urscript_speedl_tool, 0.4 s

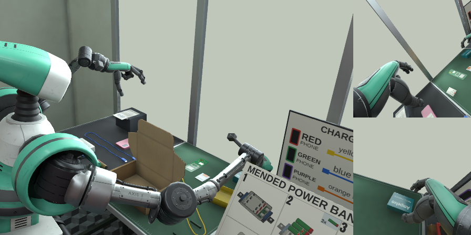R 316 689 1072, -11 93 34, 79 -13 60, 72, tips 15 3 124, 23 90 126, 6 90 125, -10 40 66, -21 39 60. L -159 443 1296, 40 90 14, -81 42 -42, 86, tips 15 4 124, 23 -97 126, 6 -97 125, -10 -40 66, -21 -39 60. Base. Camera 751, 2 40 92, 100 -5 0

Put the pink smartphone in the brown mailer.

speedl(in_tool([0.000, 0.000, 0.000, 0.00, 0.00, 0.00]), a=5) # right
rq_move(63) # right
set_thumb([0.000, 0.000, 0.000]) # right
set_index([0.000, 0.000, 0.000]) # right
set_middle([0.000, 0.000, 0.000]) # right
set_ring([0.000, 0.000, 0.000]) # right
set_little([0.000, 0.000, 0.000]) # right
speedl(in_tool([-0.009, -0.001, 0.003, -0.01, -0.08, 0.07]), a=5) # left
rq_move(28) # left
set_thumb([0.000, 0.000, 0.000]) # left
set_index([0.000, 0.000, 0.000]) # left
set_middle([0.000, 0.000, 0.000]) # left
set_ring([0.000, 0.000, 0.000]) # left
set_little([0.000, 0.000, 0.000]) # left
set_base([0.000, 0.000, 0.000])
